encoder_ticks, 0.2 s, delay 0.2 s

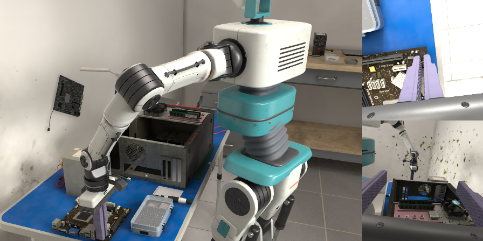R joints 88 53 -121 63 11 97 -120, 450 -224 353, -24 97 0, 97 24 0, 128. L joints 75 99 -127 99 -98 39 -152, 198 560 19, -1 0 -100, -44 90 0, 6. Torso joints 393. Base. Camera -555 1032 739, 63 -68 -38, -73 -68 1
3045,2657,668,2761,2176,3153,682,128,2899,3177,606,3176,938,2490,324,6,393,0,0,2048

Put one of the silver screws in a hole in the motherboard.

3045,2657,668,2761,2176,3153,682,128,2888,3176,615,3177,939,2488,326,21,392,0,0,2048
